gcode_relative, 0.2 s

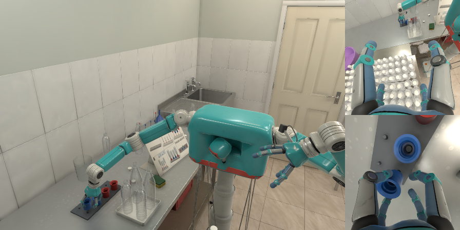R 485 -612 74, 9 -19 -98, 36 92 -14, 49, tips 0 -36 123, 27 0 122, 0 27 122, -38 0 123. L 457 227 577, 7 -74 -67, -86 -39 34, 126, tips 0 73 123, 73 0 123, 0 -73 123, -73 0 123. Base. Camera 1209 245 1041, -82 -42 -39, -46 89 1

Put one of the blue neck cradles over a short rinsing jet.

T1 G91 G1 X0.1 Y-0.8 Z43.6 A0.0 B0.0 C0.0 S51.6
T1 M100 (thumb) 0.0 -1.8 -0.3
T1 M100 (index) 2.7 0.0 0.0
T1 M100 (middle) 0.0 2.7 0.0
T1 M100 (ring) -2.4 0.0 0.3
